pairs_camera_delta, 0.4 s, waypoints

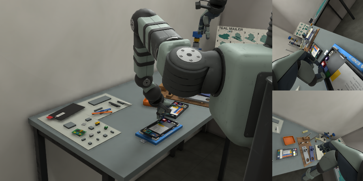R 278 -231 1161, -5 92 38, -9 -38 92, 81, tips 13 -10 103, 18 89 104, 3 90 105, -11 90 102. L 115 119 1251, -7 84 53, -58 40 -71, 3, tips 14 -26 91, 15 -48 92, 6 -37 56, -8 -35 50. Base. Camera 618, 5 -92 -38

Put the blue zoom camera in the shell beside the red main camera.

R: position x=-1 y=+0 z=+0 rotation rx=+0.0 ry=+0.0 rz=-0.1 | L: position x=-1 y=+5 z=+2 rotation rx=+0.0 ry=+0.1 rz=+0.0 grip=-3 thumb thumb_x=+0 thumb_y=-4 thumb_z=-2 index index_x=+1 index_y=+3 index_z=-2 middle middle_x=+0 middle_y=+0 middle_z=+1 ring ring_x=+0 ring_y=+0 ring_z=+0 | base forward=+0 left=+0 turn_left=+0.0
